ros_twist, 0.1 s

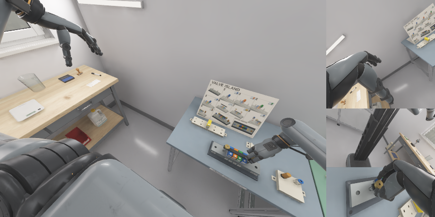R 538 -278 109, 1 1 -100, -71 70 0, 28, tips 16 24 123, 26 69 125, 6 69 124, -13 40 66. L 330 509 553, 0 0 -100, -100 0 0, 96, tips 17 13 122, 29 -106 123, 6 -107 125, -18 -107 121. Base. Camera 119 40 720, 58 35 -73, 51 -86 0

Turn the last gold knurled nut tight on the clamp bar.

right_twist: {linear: {x: 0.003, y: 0.003, z: 0.003}, angular: {x: -0.04, y: -0.01, z: 2.17}}
right_gripper: {position: 0.022}
right_thumb: {thumb_x: -0.002, thumb_y: -0.015, thumb_z: 0.000}
right_index: {index_x: -0.001, index_y: 0.009, index_z: 0.000}
right_middle: {middle_x: 0.000, middle_y: 0.000, middle_z: 0.000}
right_ring: {ring_x: 0.000, ring_y: 0.000, ring_z: 0.000}
left_twist: {linear: {x: 0.000, y: 0.000, z: 0.000}, angular: {x: 0.00, y: 0.00, z: 0.00}}
left_gripper: {position: 0.096}
left_thumb: {thumb_x: 0.000, thumb_y: 0.000, thumb_z: 0.000}
left_index: {index_x: 0.000, index_y: 0.000, index_z: 0.000}
left_middle: {middle_x: 0.000, middle_y: 0.000, middle_z: 0.000}
left_ring: {ring_x: 0.000, ring_y: 0.000, ring_z: 0.000}
cmd_vel: {linear: {x: 0.000, y: 0.000}, angular: {z: 0.00}}
